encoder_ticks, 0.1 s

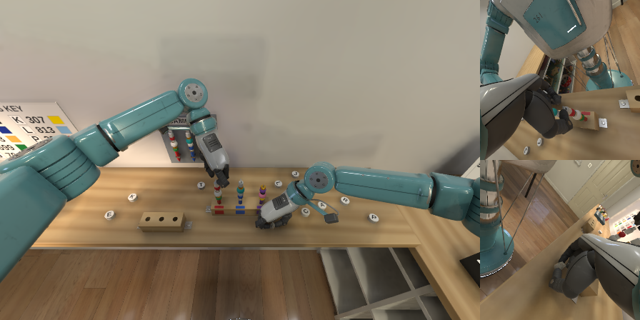R joints 73 41 -96 100 99 -46 -53, 393 -94 7, 1 0 -100, -17 98 0, 4, tips 18 32 107, 18 59 108, 6 43 74. L joints 80 17 -71 69 109 -98 -89, 455 62 149, 0 0 -100, 79 62 0, 9, tips 19 -29 107, 18 -62 108, 6 -45 63. Torso joints 349. Base. Head 0 45. Camera 135 0 548, 71 0 -71, 0 -100 0
2878,2514,959,3185,3171,1520,1448,4,18,32,107,18,59,108,6,43,74,2958,2245,1235,2836,3283,934,1040,9,19,-29,107,18,-62,108,6,-45,63,349,0,0,2048,2048,2560

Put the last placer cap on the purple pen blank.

2913,2523,981,3214,3194,1475,1456,0,18,36,104,19,55,106,6,43,71,2948,2307,1258,2916,3284,982,1149,15,18,-25,107,17,-67,108,6,-44,69,349,0,0,2048,2048,2560
